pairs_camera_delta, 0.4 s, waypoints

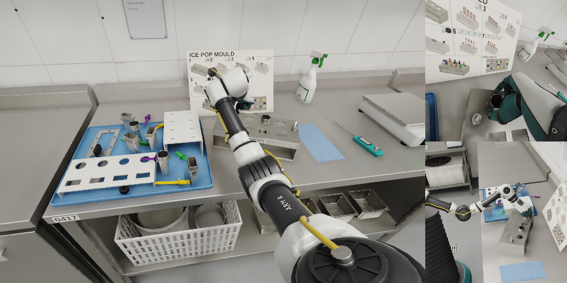R 87 -123 847, -18 64 75, 61 -53 59, 26, tips 15 18 124, 16 76 125, 6 43 73, -10 41 64, -22 40 57. Base. Head -38 39. Camera 1468, 2 -76 -65

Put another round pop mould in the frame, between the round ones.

position x=-1 y=-16 z=-14 grip=+3 thumb thumb_x=+0 thumb_y=-3 thumb_z=+0 index index_x=-1 index_y=+3 index_z=+0 middle middle_x=+0 middle_y=+0 middle_z=+0 ring ring_x=+0 ring_y=-1 ring_z=+2 little little_x=+1 little_y=+0 little_z=+2 | base forward=+0 left=+0 turn_left=+0.0
